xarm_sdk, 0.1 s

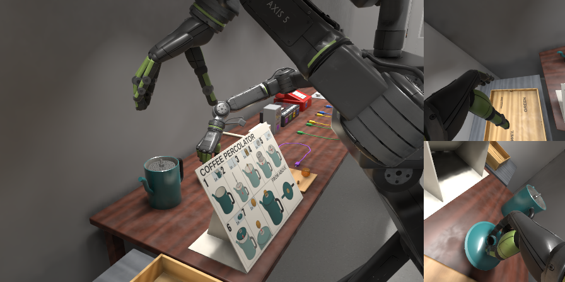R 485 -304 844, 1 0 -100, 45 89 0, 18, tips 15 21 125, 15 63 126, 6 44 71, -10 40 62, -21 39 56. L 490 308 1284, 0 0 -100, -100 0 0, 96, tips 15 12 123, 21 -106 124, 4 -106 125, -13 -107 122, -28 -104 102. Base. Camera 390 873 1441, 7 -92 -38, -100 -6 -3
right.set_servo_cartesian([484.6, -304.2, 843.5, 179.7, 0.6, 153.4])
right.set_gripper_position(160)
right.move_thumb(14.7, 20.6, 124.9)
right.move_index(15.0, 63.5, 126.2)
right.move_middle(6.0, 43.9, 70.7)
right.move_ring(-9.8, 39.9, 62.3)
right.move_little(-20.5, 39.0, 55.9)
left.set_servo_cartesian([489.6, 307.7, 1284.2, 179.9, -0.1, -90.0])
left.set_gripper_position(850)
left.move_thumb(15.1, 12.0, 123.1)
left.move_index(21.1, -105.6, 124.2)
left.move_middle(4.0, -106.2, 125.3)
left.move_ring(-12.5, -106.9, 121.5)
left.move_little(-28.1, -104.4, 102.2)
base.move(0.0, 0.0, 0.0)

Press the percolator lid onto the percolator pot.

right.set_servo_cartesian([485.0, -304.5, 846.3, 179.8, 0.6, 153.4])
right.set_gripper_position(26)
right.move_thumb(16.7, 38.6, 120.9)
right.move_index(18.0, 47.5, 121.3)
right.move_middle(6.0, 43.9, 67.7)
right.move_ring(-9.8, 39.9, 59.3)
right.move_little(-20.0, 39.3, 54.5)
left.set_servo_cartesian([489.7, 307.7, 1284.1, 179.9, -0.1, -90.0])
base.move(0.0, 0.2, 0.0)
